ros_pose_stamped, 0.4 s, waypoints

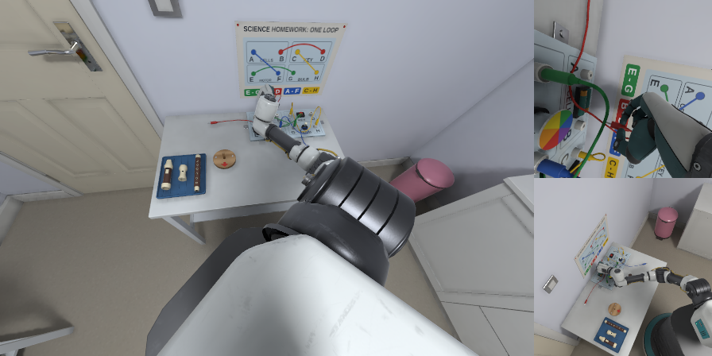R 465 -667 107, -10 -85 -52, 99 -15 5, 2, tips 18 31 108, 20 52 109, 7 45 62, -10 43 56, -22 42 51. Base. Head -52 57. Camera 76 -61 639, 26 -43 -87, -78 -62 7
pose: {position: {x: 0.4646, y: -0.6673, z: 0.1075}, orientation: {x: 0.671, y: 0.556, z: -0.357, w: 0.336}}
gripper: {position: 0.0022}
thumb: {thumb_x: 0.0180, thumb_y: 0.0315, thumb_z: 0.1075}
index: {index_x: 0.0202, index_y: 0.0522, index_z: 0.1093}
middle: {middle_x: 0.0067, middle_y: 0.0452, middle_z: 0.0624}
ring: {ring_x: -0.0104, ring_y: 0.0426, ring_z: 0.0560}
little: {little_x: -0.0218, little_y: 0.0419, little_z: 0.0512}
base: {forward: 0.0000, left: 0.0000, turn_left: 0.000}
head: {pan: -0.906, tilt: 0.991}

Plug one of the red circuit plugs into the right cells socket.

pose: {position: {x: 0.4492, y: -0.6897, z: 0.0735}, orientation: {x: 0.629, y: 0.571, z: -0.392, w: 0.353}}
gripper: {position: 0.0000}
thumb: {thumb_x: 0.0173, thumb_y: 0.0344, thumb_z: 0.1040}
index: {index_x: 0.0208, index_y: 0.0427, index_z: 0.1022}
middle: {middle_x: 0.0067, middle_y: 0.0445, middle_z: 0.0626}
ring: {ring_x: -0.0106, ring_y: 0.0429, ring_z: 0.0557}
little: {little_x: -0.0213, little_y: 0.0419, little_z: 0.0513}
base: {forward: 0.0001, left: 0.0000, turn_left: 0.000}
head: {pan: -0.903, tilt: 0.991}
